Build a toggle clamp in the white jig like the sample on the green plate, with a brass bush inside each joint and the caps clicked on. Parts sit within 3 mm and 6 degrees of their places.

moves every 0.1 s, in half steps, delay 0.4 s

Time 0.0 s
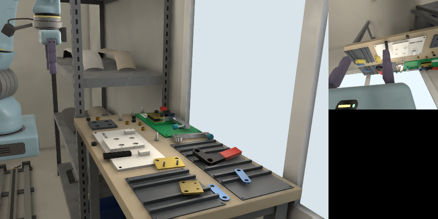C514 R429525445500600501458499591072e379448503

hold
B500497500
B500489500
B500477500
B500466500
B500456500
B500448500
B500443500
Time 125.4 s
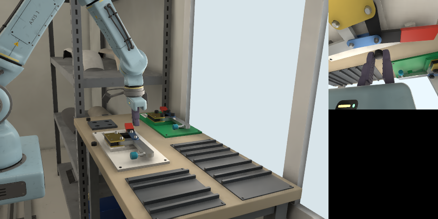C514 R477576492503600502463500593017e432459468

R500500500
hold
R500502500
R499504498
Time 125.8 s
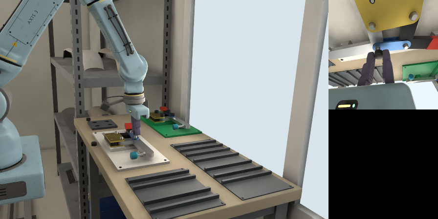C514 R478579483503600502458499591017e435460465

R499508498
R499514498
R499516498
R500518500
R500518500
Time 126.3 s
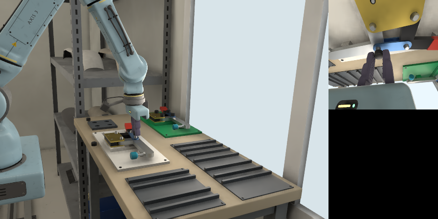C514 R478580483503600502458500591017e436461465

R500520500
hold
hold
R500506500
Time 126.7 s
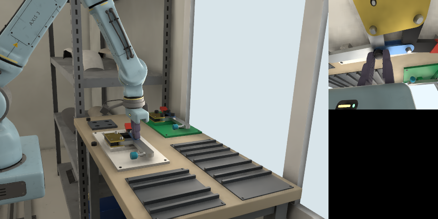C514 R478582483504600502458500591017e437462466

R500498500
R500496500
hold
hold
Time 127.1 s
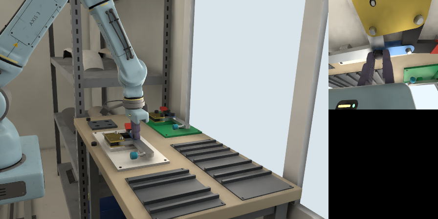C514 R478582483503600502458500591017e437462466

R500496500500500500510
R500496500500500500509
hold
hold
hold
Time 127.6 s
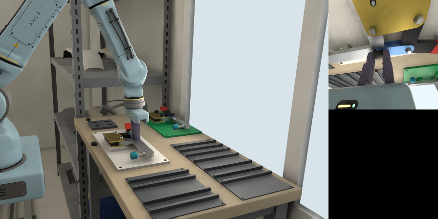C514 R478582483503600502458499591017e437461466

hold
R499488504
R497474513
R493470543
R490476575
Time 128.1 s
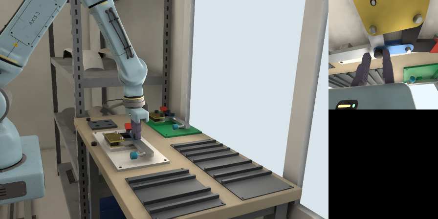C514 R478581483503600502458499591026e437461465

R487488601498498501500
R484498614499498502500
R484504622
R486506621
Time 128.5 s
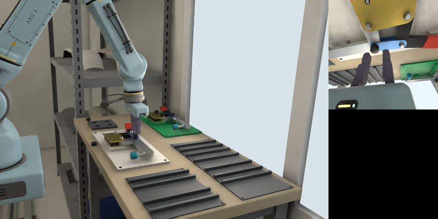C514 R477576492503600502458499591026e432459469

R484506622
R484506620501500502500
R484506622
R484506620
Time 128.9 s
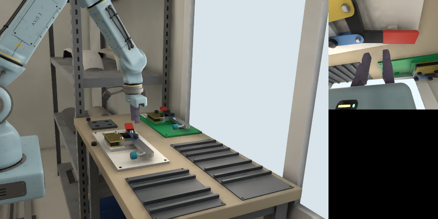C514 R474576513502600501457500590026e430464483

R483506618501500502500
R484508620
R485514616
R486520605
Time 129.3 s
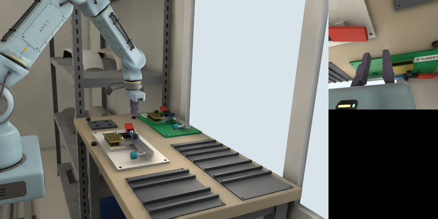C514 R471577540501600501457500590026e429472497

R489528577
R494532541
R498520517
R501508504501500502500
